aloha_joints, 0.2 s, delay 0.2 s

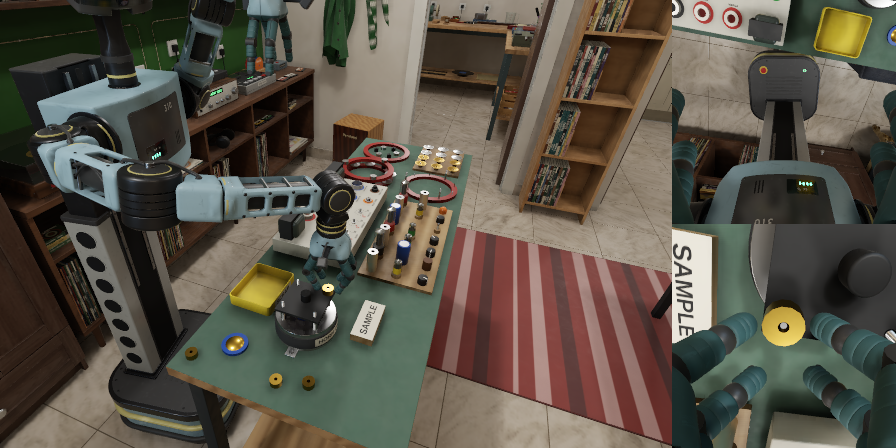R joints 93 29 -103 67 -83 81 36, 583 -189 105, 0 0 -100, -100 -1 0, 30, tips 19 -23 131, 19 23 131, -19 20 130, -19 -19 130. L joints 154 -6 -128 47 -18 111 -46, 412 0 510, 0 0 -100, 0 -100 0, 112, tips 19 66 131, 19 -66 131, -19 -66 131, -19 66 131. Torso joints 675. Base. Camera 702 -811 680, -14 82 -56, 98 19 3
[2.685, -0.107, -2.226, 0.817, -0.321, 1.938, -0.804, 1.00, 0.019, 0.066, 0.131, 0.019, -0.066, 0.131, -0.019, -0.066, 0.131, -0.019, 0.066, 0.131, 1.631, 0.510, -1.795, 1.166, -1.446, 1.412, 0.629, 0.27, 0.019, -0.023, 0.131, 0.019, 0.023, 0.131, -0.019, 0.020, 0.130, -0.019, -0.019, 0.130, 0.675, 0.000, 0.000, 0.000]

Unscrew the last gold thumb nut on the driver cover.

[2.686, -0.105, -2.226, 0.823, -0.320, 1.934, -0.803, 1.00, 0.019, 0.066, 0.131, 0.019, -0.066, 0.131, -0.019, -0.066, 0.131, -0.019, 0.066, 0.131, 1.645, 0.451, -1.849, 1.024, -1.386, 1.403, 1.673, 0.26, 0.019, -0.022, 0.132, 0.019, 0.024, 0.131, -0.019, 0.023, 0.131, -0.019, -0.023, 0.131, 0.675, 0.000, 0.000, 0.000]
